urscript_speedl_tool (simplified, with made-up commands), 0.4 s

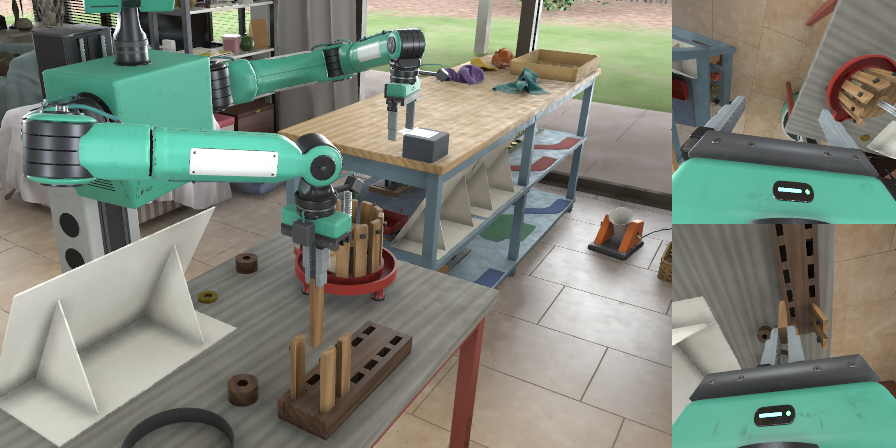R -25 545 993, 0 100 0, 83 -1 -56, 11. L 171 464 1614, 0 100 -1, -44 -1 -90, 110. Base. Camera 768, 1 41 91, 100 -2 0

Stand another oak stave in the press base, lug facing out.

right: speedl(in_tool([0.181, -0.124, -0.079, 0.01, 0.00, 0.03]), a=5)
right: rq_move(255)
left: speedl(in_tool([0.000, 0.000, 0.000, 0.00, 0.00, 0.00]), a=5)
left: rq_move(0)
set_base([0.000, 0.000, 0.000])
